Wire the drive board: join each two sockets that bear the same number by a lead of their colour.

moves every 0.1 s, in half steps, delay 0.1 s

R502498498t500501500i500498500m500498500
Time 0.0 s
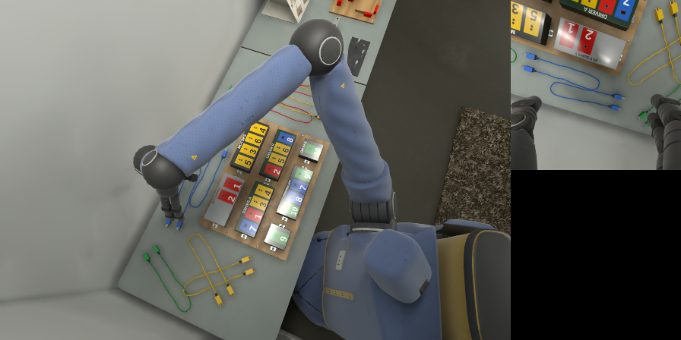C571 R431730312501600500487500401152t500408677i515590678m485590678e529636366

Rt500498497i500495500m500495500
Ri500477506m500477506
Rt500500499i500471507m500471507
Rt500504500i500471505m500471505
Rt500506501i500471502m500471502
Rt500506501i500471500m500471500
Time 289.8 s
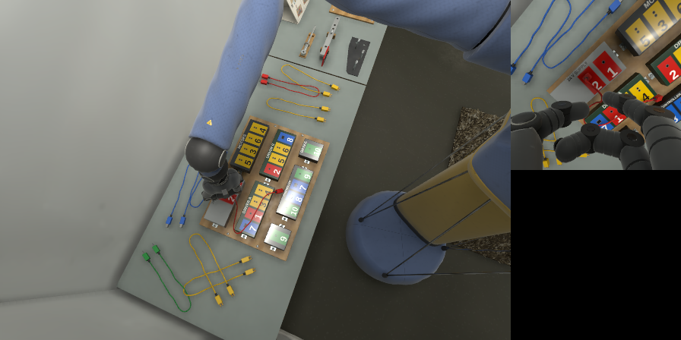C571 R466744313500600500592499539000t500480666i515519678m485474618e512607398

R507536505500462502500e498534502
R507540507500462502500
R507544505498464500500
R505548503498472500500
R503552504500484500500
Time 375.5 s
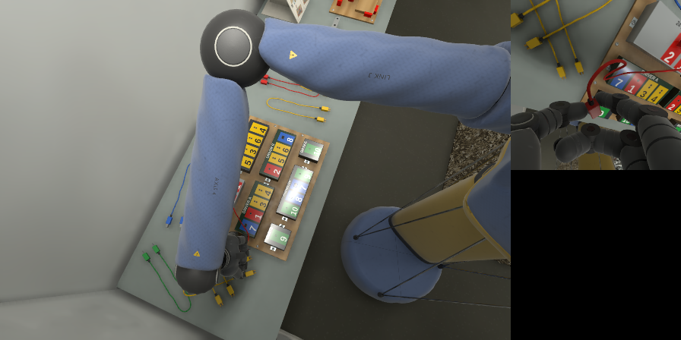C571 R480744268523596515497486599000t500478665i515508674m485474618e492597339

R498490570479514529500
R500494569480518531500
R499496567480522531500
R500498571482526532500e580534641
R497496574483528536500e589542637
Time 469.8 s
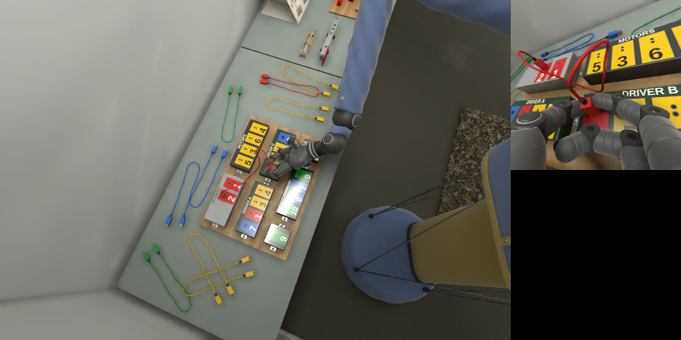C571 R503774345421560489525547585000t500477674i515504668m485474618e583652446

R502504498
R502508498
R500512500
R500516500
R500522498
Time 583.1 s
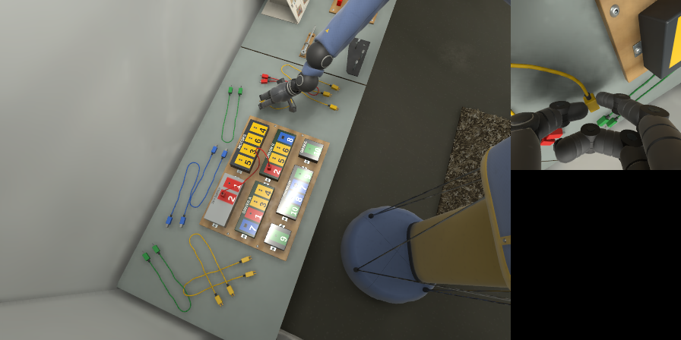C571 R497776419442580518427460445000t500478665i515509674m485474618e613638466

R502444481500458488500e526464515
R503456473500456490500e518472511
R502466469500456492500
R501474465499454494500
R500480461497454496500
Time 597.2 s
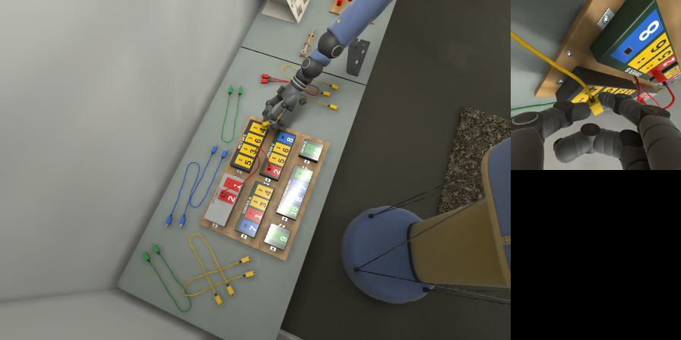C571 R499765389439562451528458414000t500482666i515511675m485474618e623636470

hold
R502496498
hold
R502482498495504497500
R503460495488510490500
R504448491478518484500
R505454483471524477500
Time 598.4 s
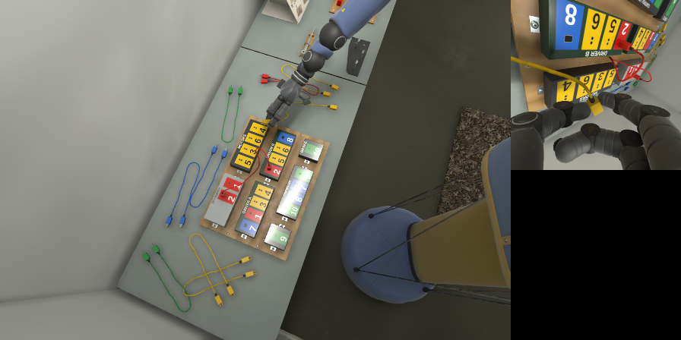C571 R500753384441561447487429431000t500482666i515511675m485474618e628633472

R507486474463530469500
R507488474461532469500
R507492474463532467500
R507494476463532467500
R507494476463532467500
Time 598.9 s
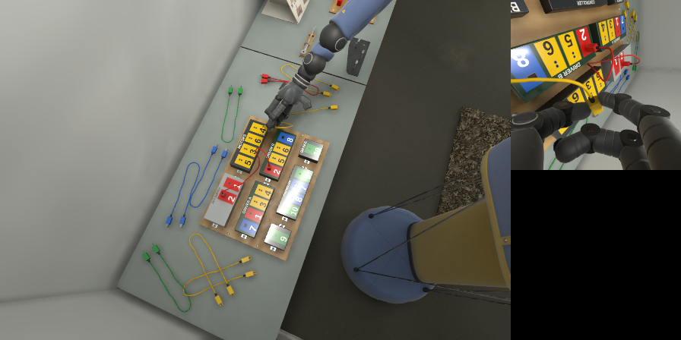C571 R502751378443561444449421466000t500482666i515511675m485474618e628633471

R509496476465532466500
R507496474465530466500
R507496474465530466500
R507498476465532466500
R507498476465532466500
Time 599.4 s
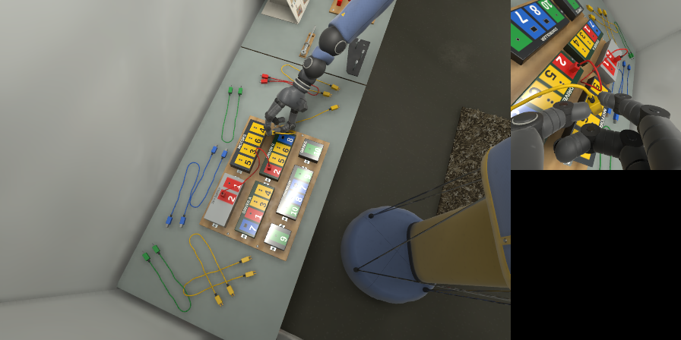C571 R504751372446560441422438508000t500482666i515511675m485474618e627635471

R507500474466532464500e489506496
R507500474466530464500
R507502474466530464500
R509506474466530464500
R507506472466532464500
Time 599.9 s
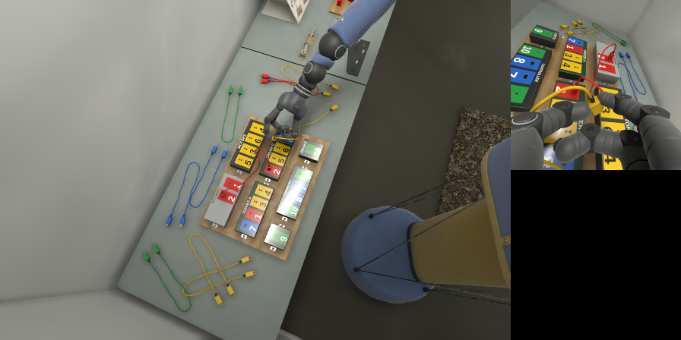C571 R505752366448559438415473546000t500482666i515511675m485474618e625637470

R509512472466532464500
R509516472466530462500
R507524474470528465500
R505534476476524470500e482524489
R508542480482516481500e482524489
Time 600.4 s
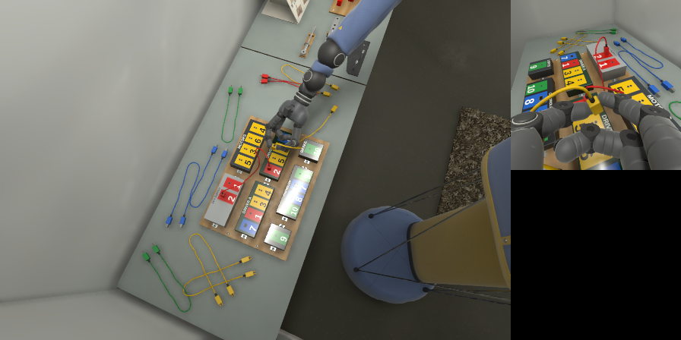C571 R507756359450558435430517569000t500482666i515511675m485474618e623642468

R504540489490508492500
R503526495
R504512497
R504500499
R502496498502500500500
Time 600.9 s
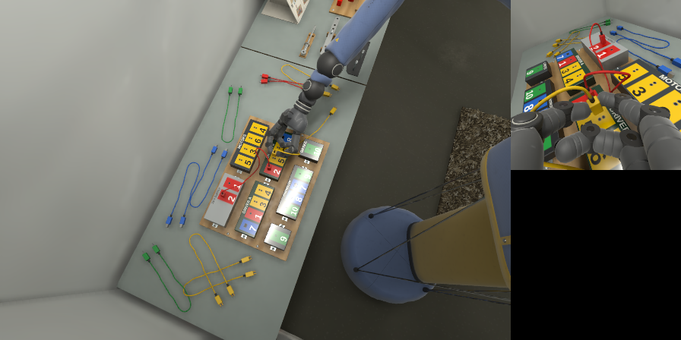C571 R508764357451557434437529572000t500482666i515511675m485474618e620647466

R502496498
hold
R502500500
R502506502
R503512504500498498500
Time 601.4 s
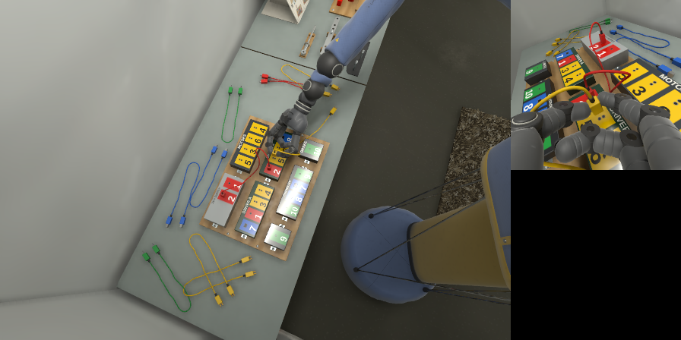C571 R508765357451557434437529572000t500482666i515511675m485474618e620647466

R502514502
R500512498
R501506496
hold
hold
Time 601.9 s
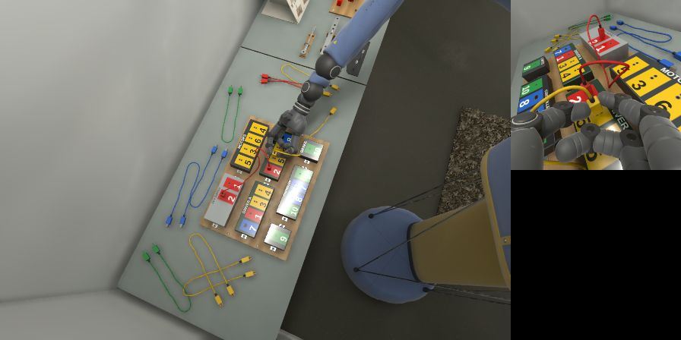C571 R508768358452557434437530572000t500482666i515511675m485474618e619649465

R501500496502500498500
R501504494
R500504492
R501504494
R501502496
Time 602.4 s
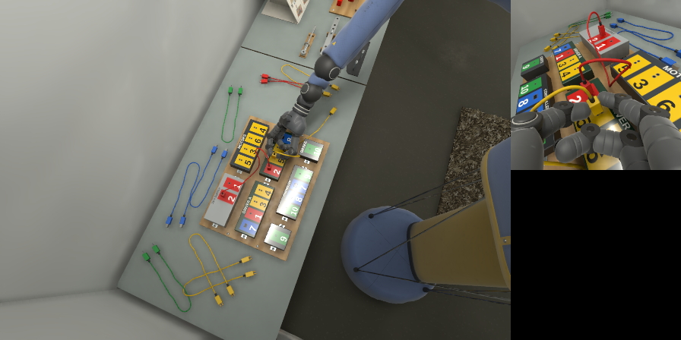C571 R508769357453558434437530572000t500482666i515511675m485474618e618649465

R502502498
R502502500
R502502500
hold
hold
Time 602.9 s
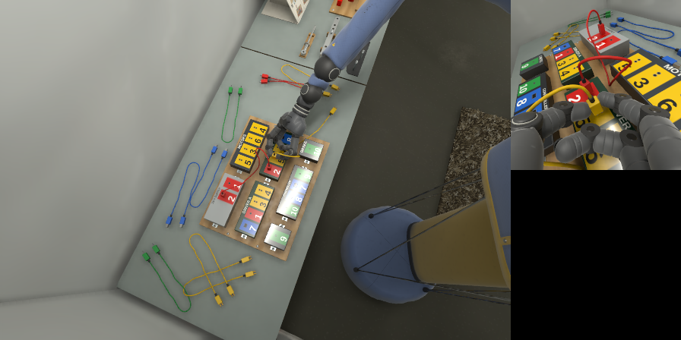C571 R508770357453558434437530572000t500482665i515511675m485474618e617650465

R502502498
R502504498498500500500
hold
hold
hold
R504498497
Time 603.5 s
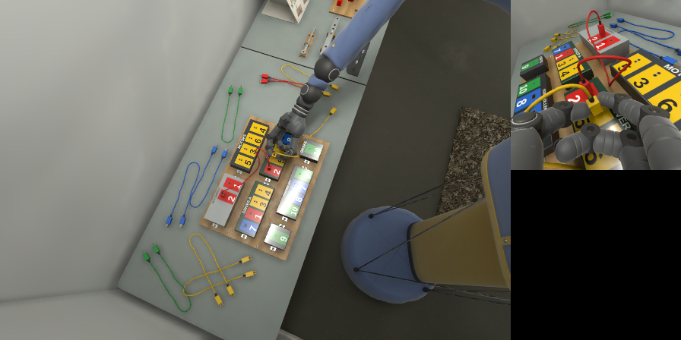C571 R507771357452557433437531571000t500482665i515510675m485474618e617651464

R504494497
R502494498
hold
R499498496
R501500496
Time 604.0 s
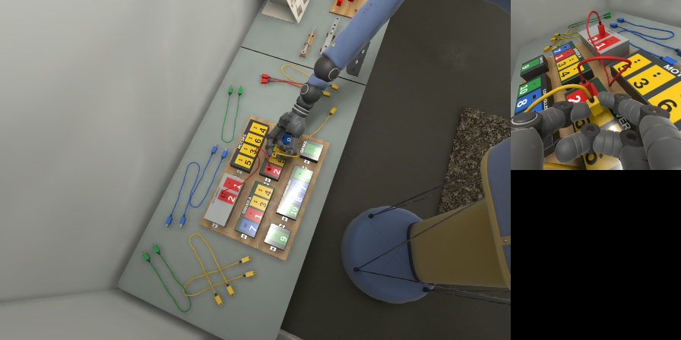C571 R507770357452558434437531571000t500482665i515511675m485474618e618650465

R502502498
R502504500
hold
hold
hold
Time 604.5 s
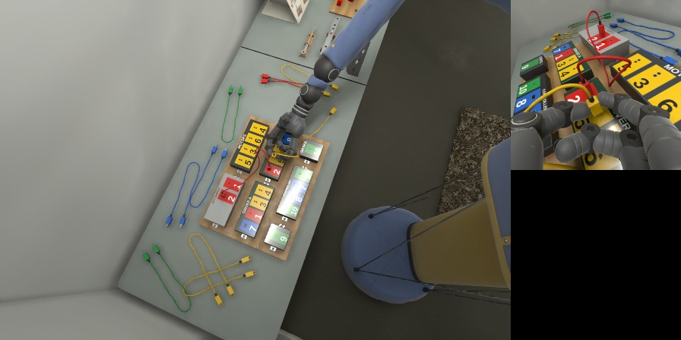C571 R507771357452557433437531571000t500482665i515510675m485474618e617651464

R504496497
R504490497
R502490500499500504500
R502492502495500507500
R504496501495500507500
hold
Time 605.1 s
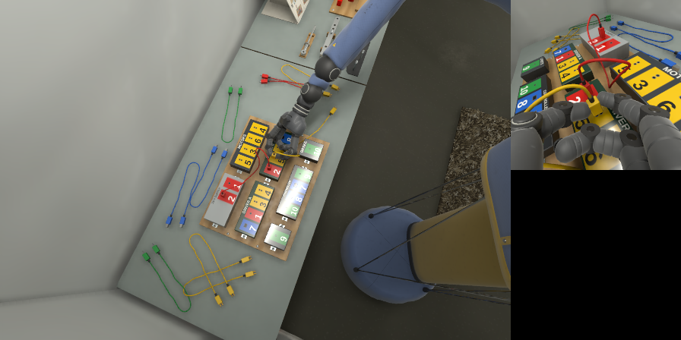C571 R507770357451556433436530571000t500482665i515510675m485474618e619651465

hold
R501498496502502500500
R501500494506502499500
R501502494
R501502496502502500500
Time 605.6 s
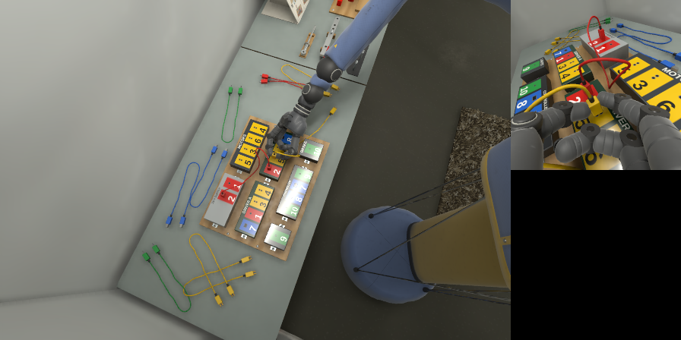C571 R507770357450555433437529572000t500482665i515510675m485474618e619651465

R502502498
R502502498
R502504498
R502504498e491498498
Re491498498
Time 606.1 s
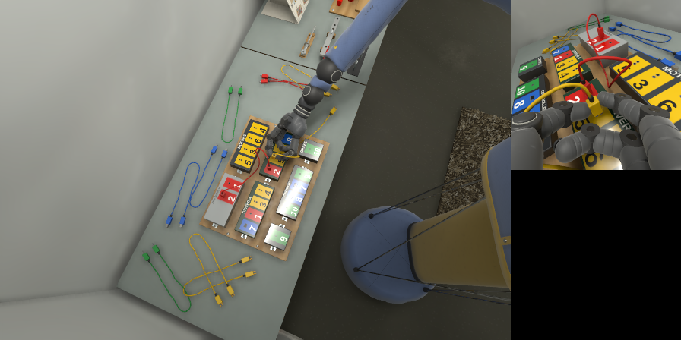C571 R507771356449556434437529572000t500482665i515510675m485474618e618652464

hold
hold
hold
hold
hold
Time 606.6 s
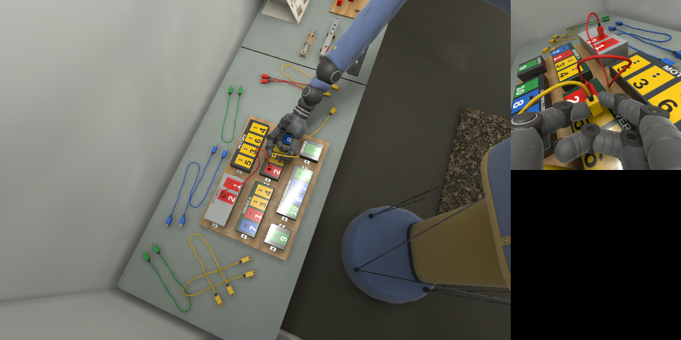C571 R507771356449556434437529573000t500482665i515510675m485474618e618651464

hold
R502498498
hold
R502496500504500507500
R502496500507500515500
R502496498508500521500
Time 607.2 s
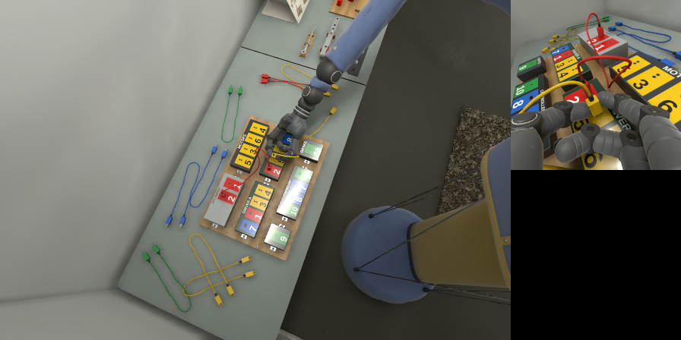C571 R507771356449556435437527573000t500482665i515510675m485474618e618651464

R502496498508500521500
hold
R502498498
R500498498500502502500
hold
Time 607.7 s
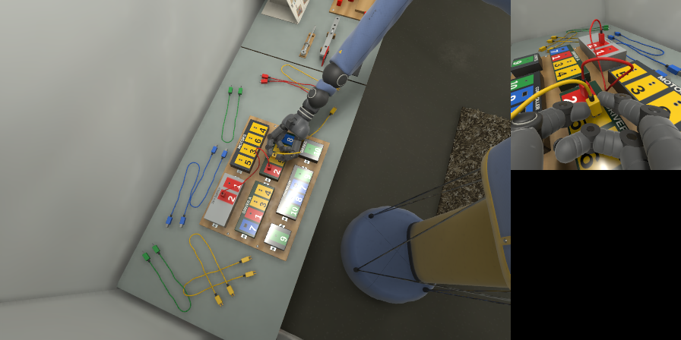C571 R507771356442552437434516574000t500482665i515511675m485474618e620653465

hold
hold
hold
R502490498
R502482498
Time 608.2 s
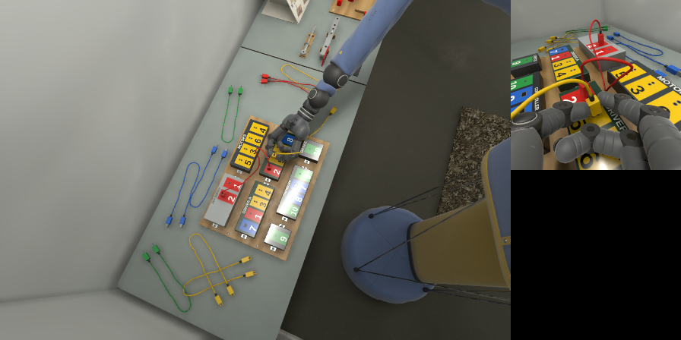C571 R507771356441552438435515574000t500482665i515511675m485474618e620653465

R502474498
R502472498
R503478495
hold
hold
